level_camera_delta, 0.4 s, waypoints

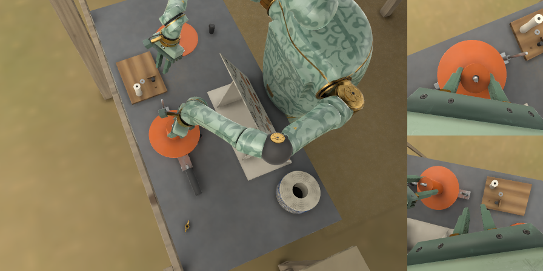R -130 1054 674, -25 93 -26, -73 -1 68, 25. L -90 1161 478, -40 91 9, 24 1 97, 54. Base. Camera 1276, 2 93 36, 100 -2 0

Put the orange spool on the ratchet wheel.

R500500500 L500518499500500499490 B500500500
